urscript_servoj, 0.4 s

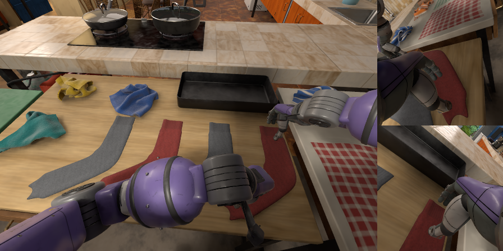R joints 112 64 -110 103 -135 46 -113, 549 -303 852, 0 0 -100, 100 -8 0, 60, tips 15 10 124, 21 84 125, 4 84 125, -12 85 122. L joints 63 8 -73 119 25 -83 26, 313 -158 852, 0 0 -100, -48 88 1, 60, tips 15 -10 124, 21 -85 126, 4 -84 125, -12 -85 122. Torso joints 425. Base. Head 0 49. Camera 167 0 1304, 66 0 -75, 0 -100 0
servoj([1.9475, 1.1179, -1.9186, 1.8009, -2.3630, 0.7945, -1.9641]) # right
rq_move(97) # right
set_thumb([0.015, 0.010, 0.124]) # right
set_index([0.021, 0.084, 0.125]) # right
set_middle([0.004, 0.084, 0.125]) # right
set_ring([-0.012, 0.085, 0.122]) # right
servoj([1.0943, 0.1410, -1.2705, 2.0704, 0.4392, -1.4519, 0.4465]) # left
rq_move(96) # left
set_thumb([0.015, -0.010, 0.124]) # left
set_index([0.021, -0.085, 0.126]) # left
set_middle([0.004, -0.084, 0.125]) # left
set_ring([-0.012, -0.085, 0.122]) # left
set_torso([0.425])
set_base([0.000, 0.000, 0.0000])
set_head([0.0014, 0.8496])

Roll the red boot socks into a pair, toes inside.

servoj([1.9307, 1.1130, -1.9193, 1.7889, -2.3784, 0.7810, -1.9546]) # right
rq_move(96) # right
set_thumb([0.015, 0.009, 0.124]) # right
servoj([1.0859, 0.1449, -1.2770, 2.0554, 0.4303, -1.4315, 0.4408]) # left
set_thumb([0.015, -0.009, 0.124]) # left
set_head([0.0024, 0.8491])
